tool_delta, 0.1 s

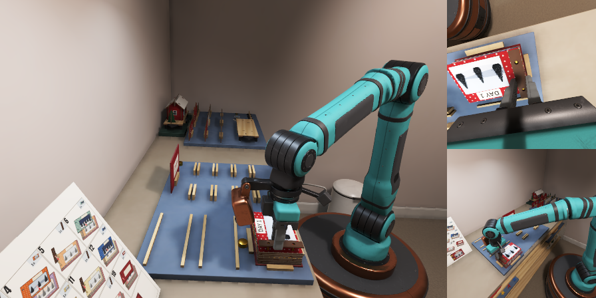R 149 446 528, 0 100 0, 0 0 -100, 19. Base. Camera 532, 2 38 92, 100 -5 0

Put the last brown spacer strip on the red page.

R500500513500500500495 B500500500
